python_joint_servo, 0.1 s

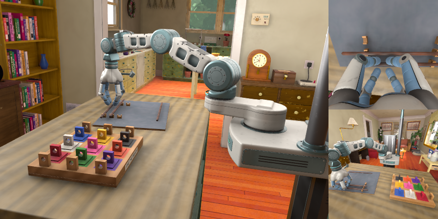R joints 13 6 60 44 1 76 -73, 722 -215 41, 0 0 -100, 60 80 0, 26, tips 0 -23 158, 23 0 157, 0 23 157, -23 0 158. Torso joints 585. Base. Camera 230 978 396, 19 -94 -29, -98 -21 4
arm.servo_j([0.232, 0.105, 1.045, 0.772, 0.016, 1.327, -1.283])
arm.gripper.move(0.026)
arm.move_thumb(0.000, -0.023, 0.158)
arm.move_index(0.023, 0.000, 0.157)
arm.move_middle(0.000, 0.023, 0.157)
arm.move_ring(-0.023, 0.000, 0.158)
torso.move(0.585)
base.move(0.000, 0.000, 0.000)

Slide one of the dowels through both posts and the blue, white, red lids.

arm.servo_j([0.230, 0.107, 1.046, 0.783, 0.015, 1.314, -1.283])
arm.gripper.move(0.027)
arm.move_thumb(0.000, -0.023, 0.157)
arm.move_ring(-0.024, 0.000, 0.157)
